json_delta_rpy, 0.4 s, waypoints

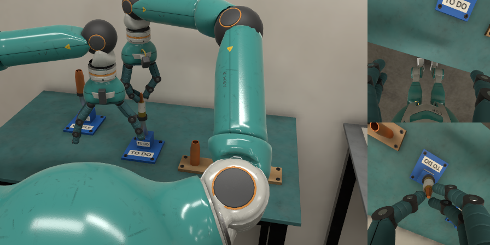R 570 -64 1019, 0 0 -100, -31 95 1, 7, tips 0 -14 145, 12 14 147, -12 6 145. L 409 5 993, 0 0 -100, 0 -100 0, 126, tips 0 75 145, 12 -74 147, -12 -74 147. Base. Camera -417 -122 1502, 86 -5 -50, -5 -100 1

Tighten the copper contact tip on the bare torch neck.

{"right": {"position": {"x": -3.0, "y": 3.8, "z": -0.1}, "rotation": {"roll": 0.4, "pitch": -0.2, "yaw": 53.1}, "grip": 0.10, "thumb": {"thumb_x": 0.0, "thumb_y": -2.0, "thumb_z": 0.0}, "index": {"index_x": 0.0, "index_y": 1.6, "index_z": -1.0}, "middle": {"middle_x": 0.0, "middle_y": 8.0, "middle_z": 2.0}}, "left": {"position": {"x": 0.1, "y": 0.0, "z": 0.0}}}
